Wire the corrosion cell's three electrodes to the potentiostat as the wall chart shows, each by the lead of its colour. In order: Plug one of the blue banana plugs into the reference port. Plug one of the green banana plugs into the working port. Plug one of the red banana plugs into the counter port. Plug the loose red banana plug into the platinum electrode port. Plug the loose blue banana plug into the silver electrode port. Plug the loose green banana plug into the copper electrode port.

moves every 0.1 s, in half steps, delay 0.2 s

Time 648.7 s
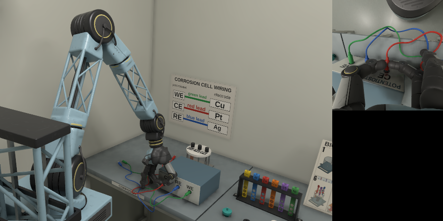C519 R509689551521596483423527558002t500485658i530594677m500511660r470594676e441525531

R508500511
R510500512
R506500510
R506500510
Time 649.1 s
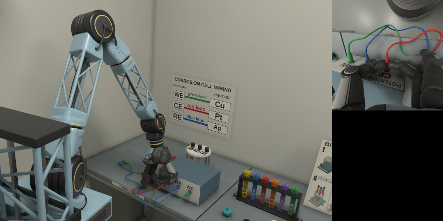C519 R510689552521596483423527558002t500485658i530594677m500511660r470594676e441526531

hold
hold
R502500505
R501500503t500515490m500475483
R500500500t500506497m500491495
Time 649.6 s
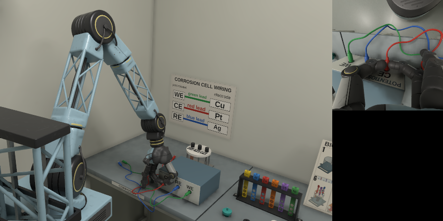C519 R510689552521596483423527558002t500485658i530594677m500511660r470594676e441526532

Rt500499500m500500501
Rm500501500
Rt500499500
R500502500t500499500m500502500
Rt500497500m500503500
Rt500493500i500510495m500508500r500510495
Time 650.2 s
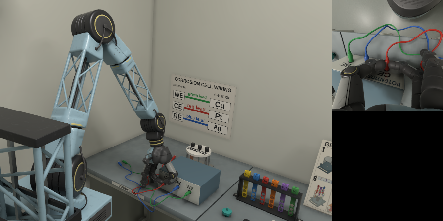C519 R510689552521596483423527558005t500484658i530594677m500512660r470594676e441526531

Rt500490500i500517491m500508500r500517491
Rt500494500i500523486r500517491
Rt500498500i500519487r500516489
Rt500501500i500512490r500514489
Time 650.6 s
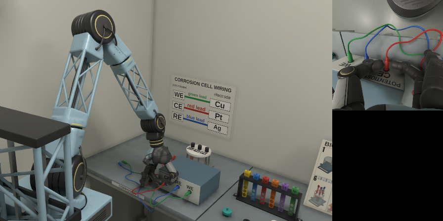C519 R510689552521596483423527558019t500477658i530606671m500519660r470606670e441526531

Ri500508493r500511491
hold
Rt500501500r500504497
hold
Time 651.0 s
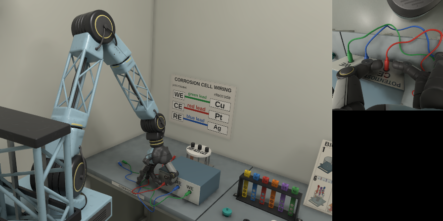C519 R510689552521596483423527558021t500476658i530622659m500521661r470622659e441526531

Ri500501499
R498498499
R493488496
R482474495
R468452501
R456434515500498500500
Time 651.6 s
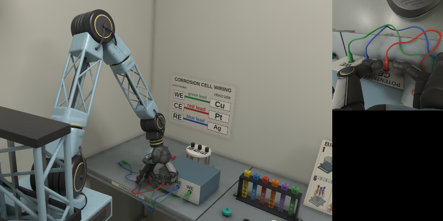C519 R509688552521596483423527558021t500477658i530624657m500521661r470625657e439524528

R454426543500492504500
R460430574502486508500
R477444599502480513500
R491460611503476515500
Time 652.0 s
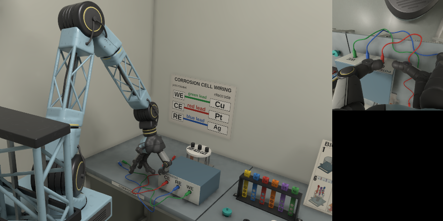C519 R501676556521597484421526556021t500477658i530624657m500521661r470625657e433518518

R505478618505472516500e525520543
R516490622507472517500e533528556
R526500621507472517500e545538565
R534510618507472517500e555544568
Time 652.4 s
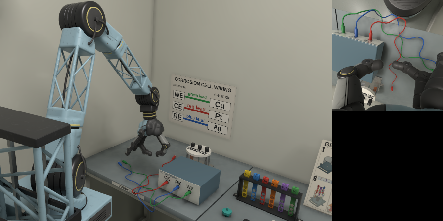C519 R498666582512599490409515539021t500477658i530625657m500521661r470625657e437521523

R540518617507472517500e563550570
R543526614508472518500e571558570
R548534610508472518500
R553540605509472516500
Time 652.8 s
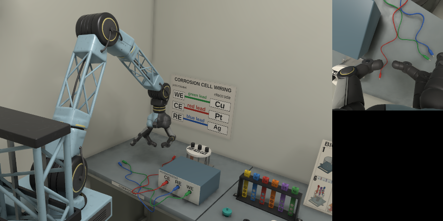C519 R504667604503600494403504523021t500477658i530625657m500521661r470625657e446528534

R554550602509476514500
R554558595508480511500
R548566580505488507500e557588560
R539566562
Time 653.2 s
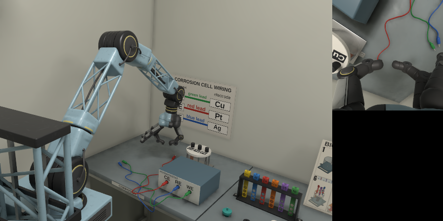C519 R515677629490599498400490501021t500477658i530625657m500521661r470625657e467549552

R525556538
R515540519503500499500
R506524506
hold
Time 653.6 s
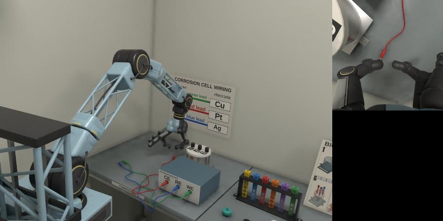C519 R522688640488599498401487497021t500477658i530625657m500521661r470625657e472561560

R500504500
hold
hold
R499508493500502500500
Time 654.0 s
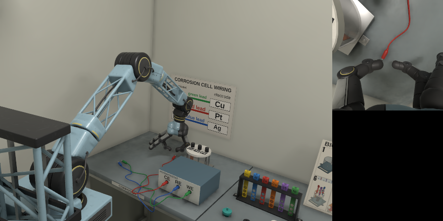C519 R523691641488599499401488497021t500477658i530625657m500521661r470625657e473563561

R500516487500506500500
R501530485500510500500
R500540487502512501500
R500538491
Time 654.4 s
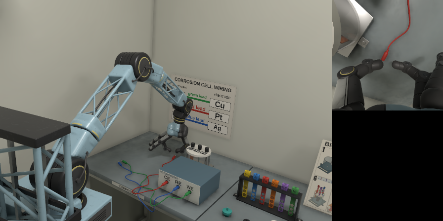C519 R523693640488599499401488499021t500477658i530625657m500521661r470625657e473563561

R502526496
R501514498
hold
R500502500
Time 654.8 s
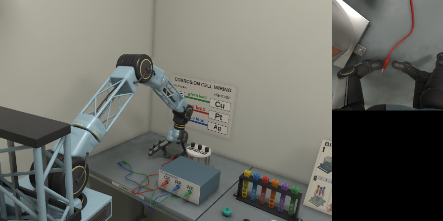C519 R523701638487599501401487504021t500477658i530625657m500521661r470625657e475565562

R500502500
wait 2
Rt500499501
R499500497t500501501m500498500
Rt500504501m500494500
R501500498
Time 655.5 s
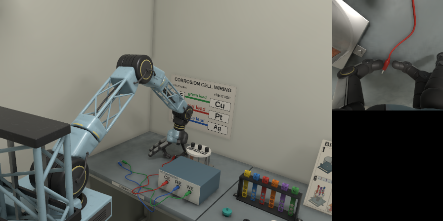C519 R523701638488599501401488504020t500478657i530625657m500521661r470625657e475565562

Rt500504500m500494499
R500500500t500504500m500494499
Rm500495500
Rt500504500m500495500
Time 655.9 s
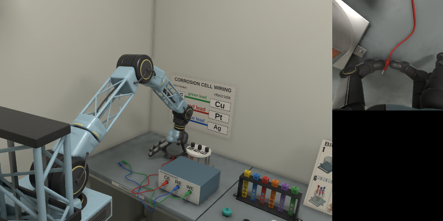C519 R523701638488599501401488504009t500482658i530625657m500514660r470625657e475565561

Rt500501498i500498502m500496497r500498502
Rt500504497i500496504m500494496r500496504
Rt500504497i500495505m500493496r500494505
Rt500504498i500494505
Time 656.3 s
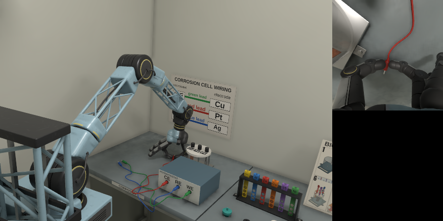C519 R523701638488599501401488504005t500483658i530624657m500511660r470624658e475565561

Rt500505498i500497502m500493497
Rm500492497r500496503
R500498500i500497502m500491496r500496503
R500486500t500506497i500495503m500490495r500496503
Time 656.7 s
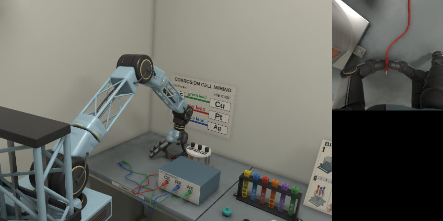C519 R523701638488599501401487504004t500484657i530618663m500511660r470618662e475565561

R500470500499500497500
R502448501491492491500t500507496i500496503m500489494r500497502e466484504
R502436501482484483500e449488516
R503434504474476477500t500508496i500498502m500487493r500497502e438498526
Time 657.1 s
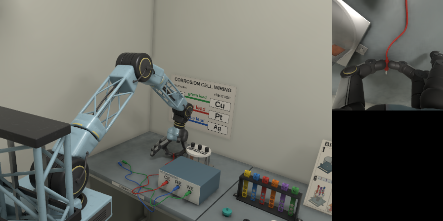C519 R523696637489599500401489504003t500484658i530613665m500510660r470614665e474563561

R506440501469472472500e434508535
R509446500467468469500t500509495i500498501m500486492r500498502
R511448497465468468500
R515450492463468467500t500510494i500498501m500484490r500498501
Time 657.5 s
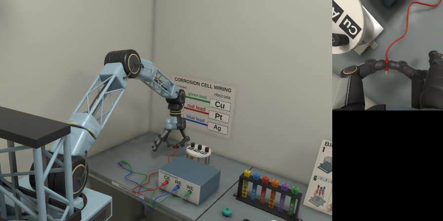C519 R525683637508598481401505486003t500484658i530611667m500510660r470611667e462562565

R521454491463468467500
R523458487465468468500t500511494i500498502m500483490
R526458482466468466500i500498502m500482489r500498501
R529460479466468466500
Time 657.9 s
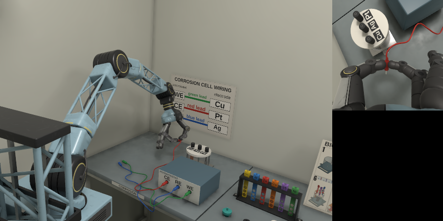C519 R530672635536586463410520460003t500484658i530610668m500510660r470609669e450564571

R529464479465468468500t500512493i500497501m500481488r500497502
R532468479465470468500i500499501m500480487
R534472475466468466500t500513492i500498501m500480486r500498502
R535474473466468466500e432516513
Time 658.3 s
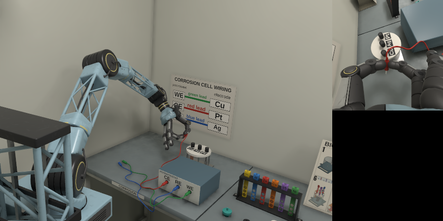C519 R537664630562565456428525435003t500484658i530606670m500510660r470607670e438566574

R537474470466468466500t500514491m500478485r500497501e444514511
R538478471465468468500i500498501r500499500e471504503
R542482468465468468500i500497501m500477484r500499500e491500500
R543486466466468466500t500515491r500498501e499502502
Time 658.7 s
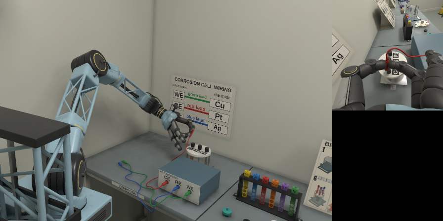C519 R545657624584537461451521415003t500485658i530605671m500510660r470604672e427568576

R543490466468468467500t500515490i500498501m500476483e494510506
R550496466471472473500e499518511
R553500465476476478500t500516490i500498501m500475482r500497501e501526514
R546506473485486485500t500517489m500473481r500497501
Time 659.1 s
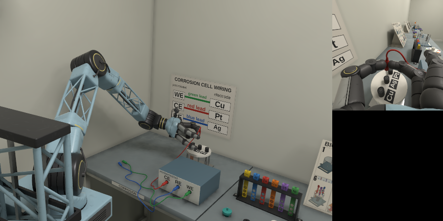C519 R555654618597508476476507403002t500485658i530602672m500510660r470602672e426568576

R534512484t500518489i500497501r500498501
R520510492t500518488i500498501m500472479r500499501
R509506496
Rt500519487i500498501m500470478r500498501
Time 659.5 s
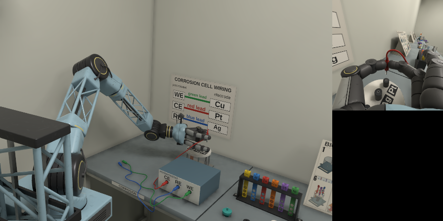C519 R563655613599499484484500401002t500485658i530599674m500510661r470600673e427573579

R500500500
Rt500520487i500497501m500469477r500497501
hold
Rt500521486i500498501m500468476r500498501
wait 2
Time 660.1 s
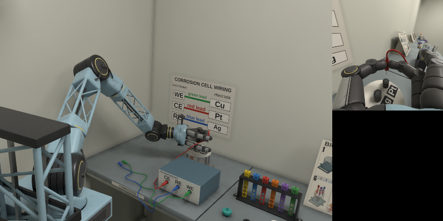C519 R564655613599499484484500401002t500485658i530596675m500510661r470596675e428573579

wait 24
R500512500
R500526500499500502500
R501530503498500504500
R502524501
R501516498
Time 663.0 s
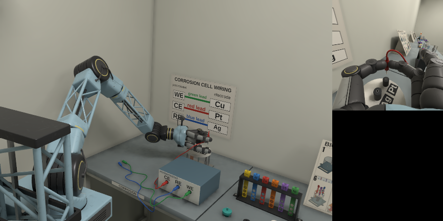C519 R564659613599499484484500401002t500485659i530595676m500510661r470596676e428576580

R500512500
R498508499
R500506500
R501504498
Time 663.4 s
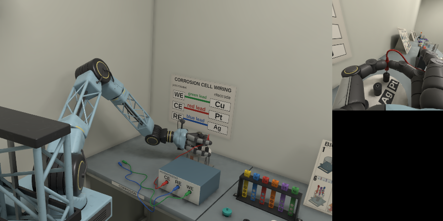C519 R564662613599500484484499401002t500485659i530595676m500510661r470596676e429578581

hold
hold
hold
hold
